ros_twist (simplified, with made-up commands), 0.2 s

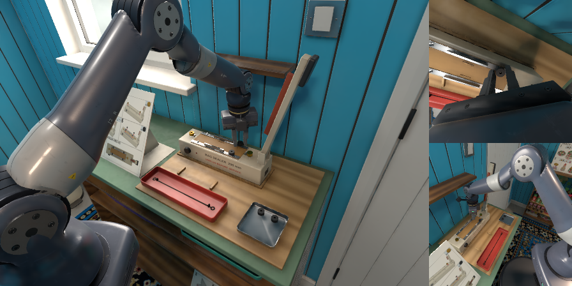R 516 -364 103, 4 -3 -100, 11 -99 4, 24. Base. Camera -168 -311 600, 81 4 -59, 1 -100 -6

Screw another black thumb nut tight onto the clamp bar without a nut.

twist: {linear: {x: 0.003, y: -0.003, z: 0.001}, angular: {x: -0.07, y: 0.08, z: 2.10}}
gripper: {position: 0.024}
cmd_vel: {linear: {x: 0.000, y: 0.000}, angular: {z: 0.00}}
